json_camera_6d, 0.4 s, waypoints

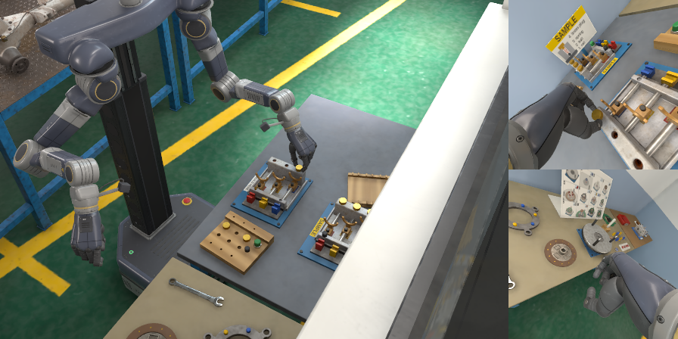R -407 231 1380, 2 70 71, 9 71 -70, 10, tips 18 29 106, 18 65 108, 6 43 74, -10 40 66, -21 39 59. L 157 -11 1793, 1 72 69, -65 -52 56, 9, tips 16 -30 124, 15 -64 125, 7 -45 63, -10 -43 56, -22 -42 51. Base. Camera 1358, -2 -70 -71
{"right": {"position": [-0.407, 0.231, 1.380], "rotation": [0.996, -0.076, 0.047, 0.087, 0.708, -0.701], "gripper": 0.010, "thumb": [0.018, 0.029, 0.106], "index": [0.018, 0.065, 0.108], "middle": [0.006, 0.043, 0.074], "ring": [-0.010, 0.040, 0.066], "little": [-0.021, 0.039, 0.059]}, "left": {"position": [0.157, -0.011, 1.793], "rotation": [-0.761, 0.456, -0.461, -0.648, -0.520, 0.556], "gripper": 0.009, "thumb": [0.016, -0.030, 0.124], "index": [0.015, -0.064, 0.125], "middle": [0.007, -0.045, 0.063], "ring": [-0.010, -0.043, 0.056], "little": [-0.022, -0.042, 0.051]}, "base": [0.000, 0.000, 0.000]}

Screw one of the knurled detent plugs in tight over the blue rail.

{"right": {"position": [-0.406, 0.231, 1.380], "rotation": [0.995, -0.081, 0.055, 0.096, 0.704, -0.704], "gripper": 0.010, "thumb": [0.018, 0.029, 0.106], "index": [0.018, 0.065, 0.108], "middle": [0.006, 0.043, 0.072], "ring": [-0.010, 0.040, 0.065], "little": [-0.021, 0.039, 0.059]}, "left": {"position": [0.157, -0.011, 1.793], "rotation": [-0.954, 0.217, -0.204, -0.298, -0.656, 0.694], "gripper": 0.000, "thumb": [0.016, -0.042, 0.120], "index": [0.017, -0.050, 0.121], "middle": [0.007, -0.045, 0.063], "ring": [-0.011, -0.042, 0.056], "little": [-0.022, -0.042, 0.050]}, "base": [0.001, -0.001, 0.000]}
